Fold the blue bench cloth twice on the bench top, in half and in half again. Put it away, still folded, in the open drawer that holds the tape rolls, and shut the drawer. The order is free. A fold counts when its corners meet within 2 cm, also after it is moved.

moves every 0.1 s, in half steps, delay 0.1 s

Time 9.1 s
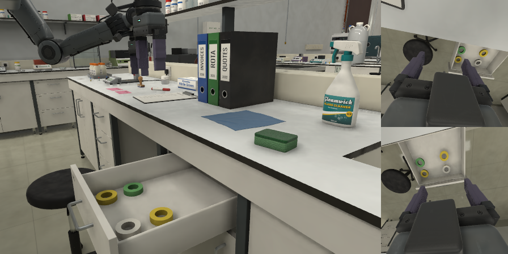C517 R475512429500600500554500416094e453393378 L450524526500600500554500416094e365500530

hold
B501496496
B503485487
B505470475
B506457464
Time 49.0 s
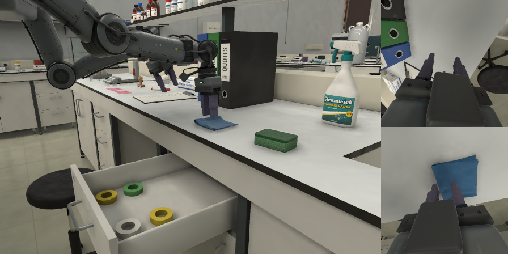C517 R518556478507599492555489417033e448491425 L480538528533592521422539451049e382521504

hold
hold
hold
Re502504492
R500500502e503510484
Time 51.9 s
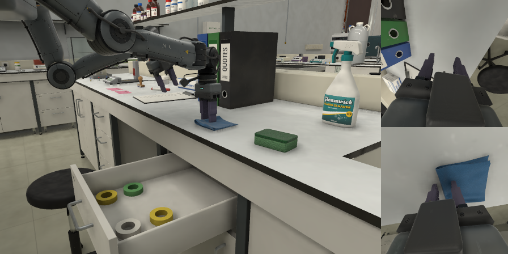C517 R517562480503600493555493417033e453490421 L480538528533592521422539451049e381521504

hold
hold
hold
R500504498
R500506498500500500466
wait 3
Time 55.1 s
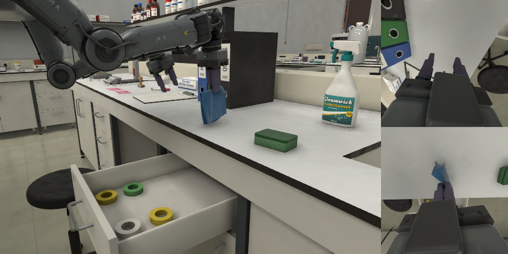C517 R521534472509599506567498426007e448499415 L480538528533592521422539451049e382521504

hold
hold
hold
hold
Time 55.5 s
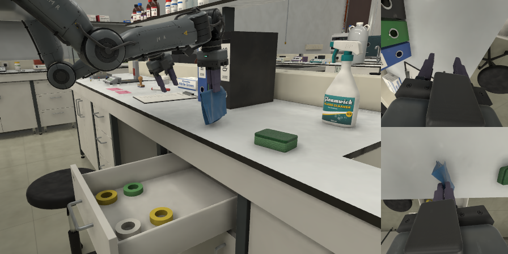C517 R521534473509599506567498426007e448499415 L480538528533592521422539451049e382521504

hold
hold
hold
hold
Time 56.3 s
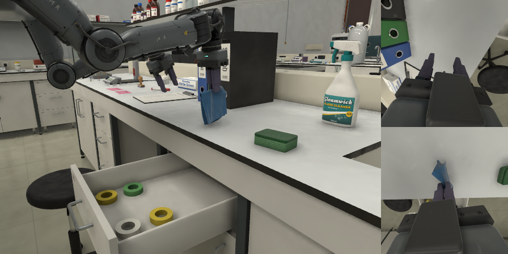C517 R521534473509599506567498426007e448499415 L480538528533592521422539451049e382521504

hold
hold
hold
hold
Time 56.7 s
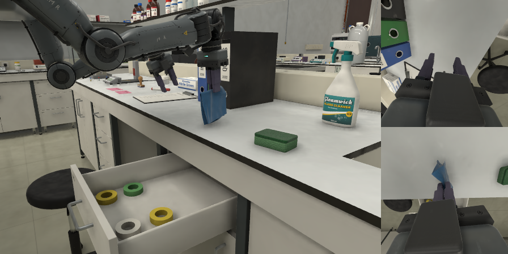C517 R521534473509599506567498426007e448499415 L480538528533592521422539451049e382521504

hold
hold
hold
hold
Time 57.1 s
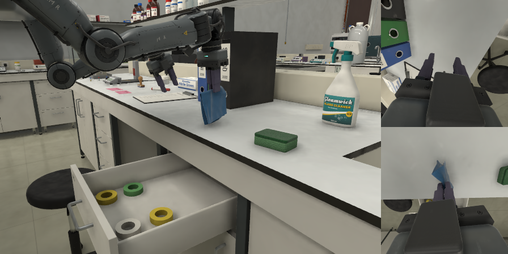C517 R521534473509599506567498426007e448499415 L480538528533592521422539451049e382521504

R496500498500492496500
R492500496500482492500
R485500489499468488500
R479500485499454486500
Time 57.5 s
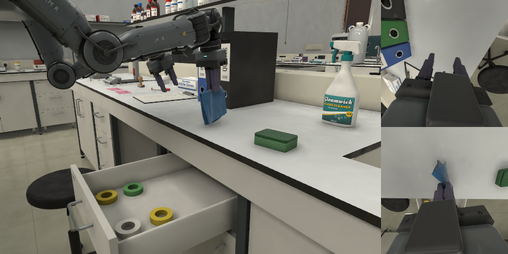C517 R520534472512599507572496430007e446500414 L480538528533592521422539451049e382521504

R475500483497446482500
R473500483497440480500
R471500485497438480500
R467500486497440478500
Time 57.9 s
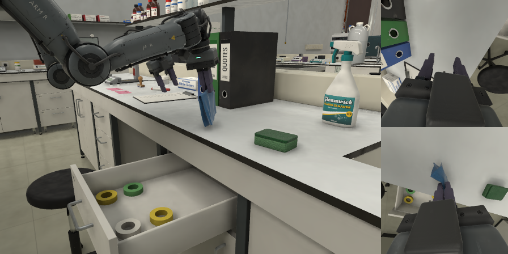C517 R515534468522597512592483464006e438508410 L480538528533592521422539451049e382521504

R443500483497448474500
R417502478495456470500
R405504479496460468500
R407504485496462468500
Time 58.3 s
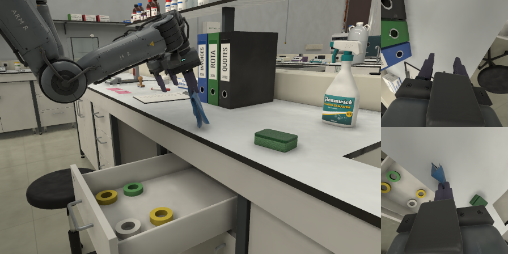C517 R502533465535591521593463504003e425516401 L480538528533592521422539451049e382521504

R426508490497468472500e515510387
R448514495499474478500e557486391
R460516498499478482500e593462388
R462522496499478484500e609436393
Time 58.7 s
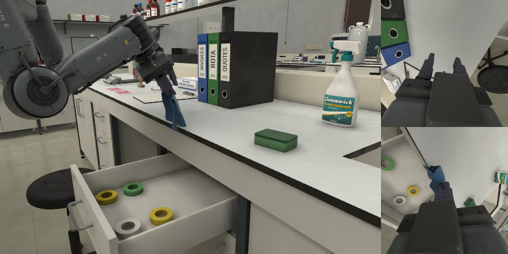C517 R485535462549582529578444528003e428519375 L480538528533592521422538451049e382521504

R458554490492484500500e553464438
R459588486483490517500e474512499
R464604496481494525500
R482608499483496523500
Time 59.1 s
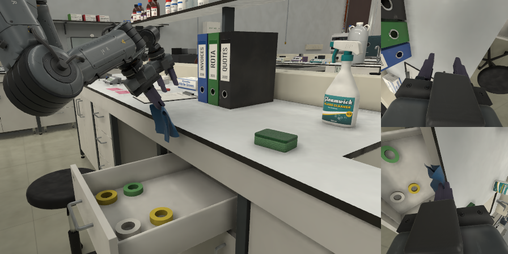C517 R475547460545584530573446542003e438513362 L480538527533592520422539451049e382521504

R494610496483496519500
R498608494485496519500
R494608500487498517500
R496608502489498515500
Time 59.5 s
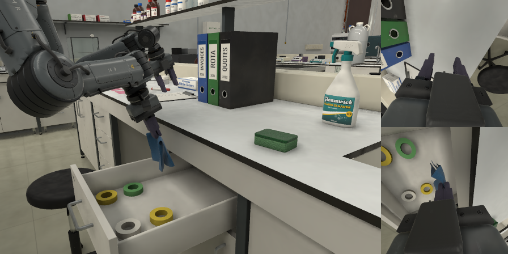C517 R473568460531593520579463549003e438514367 L480538528533592521422539451049e381521504

R498604498491500514500
R498598496493500512500
R483580487496500510500
R463554476496500508500
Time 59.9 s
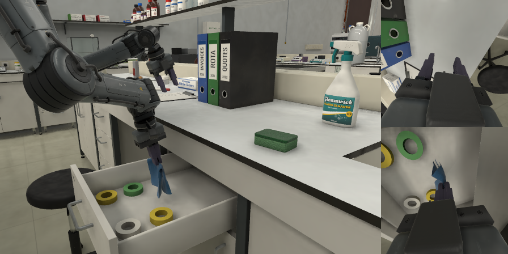C517 R472595460518598512582478552003e441513374 L480538528533592521422539451049e381521504

R450538468
R446532463498500504500
R450534466
R451538470498500502500
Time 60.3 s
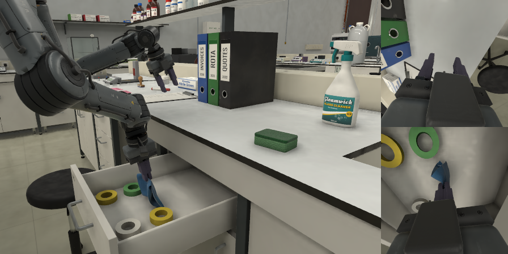C517 R462605453514598510583483553003e438514370 L480538528533592521422539451049e381521504

R451542470
R453544470
R455544470500500502500
R455542472
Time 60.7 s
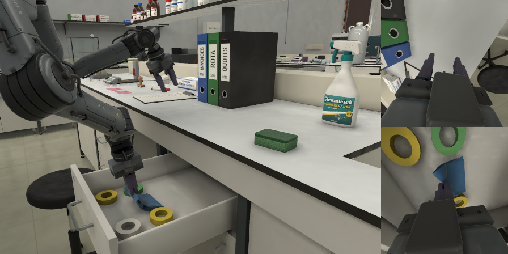C517 R451615447513599509583484553003e435515366 L480538528533592521422539451049e381521504

R463534478
R475524485498500500537
R488512491
R496504498
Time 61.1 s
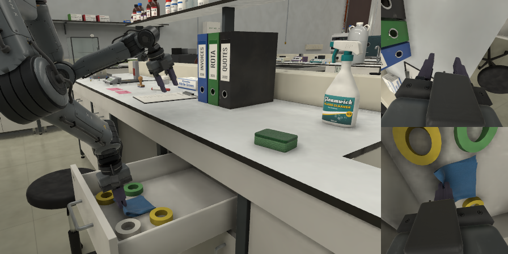C517 R443622442513599508583485553003e432516364 L480538528533592521422539451049e381521504

hold
hold
hold
hold
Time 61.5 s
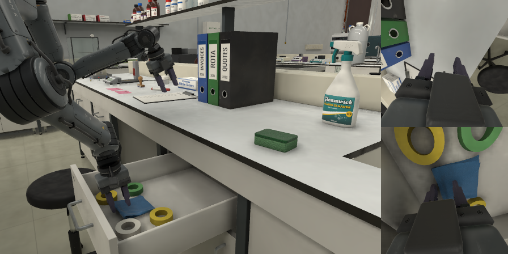C517 R442623441513599508583485553040e432516364 L480538528533592521422539451049e381521504

hold
R500486500
R498470498500500502496
R498444494
R494422494500500502493
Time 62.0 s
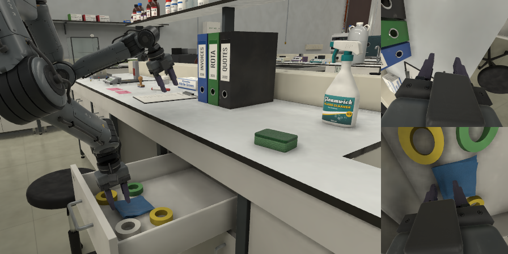C517 R442621441512599508583485553040e432516362 L480538528533592521422539451049e381521504

R492406494498500502500
R490398492498500502496
R487396485498500502500
R479406469498500502489e427516486
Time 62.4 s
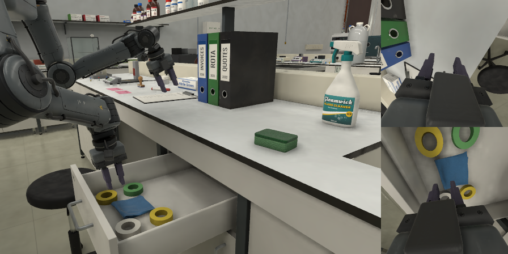C517 R440599440511599508584487553029e428515354 L480538528533592521422539451049e381521504

R463440446e444500459
R448474425500500498491
R440494413
R438504415500500498492
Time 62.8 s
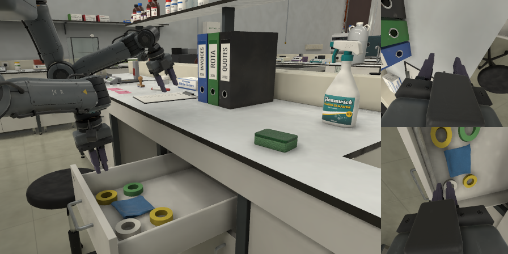C517 R434585431510599508584487553011e418514343 L480538528533592521422539451049e382521504

R444516425
R451530432502500498500
R472552455
R497574484
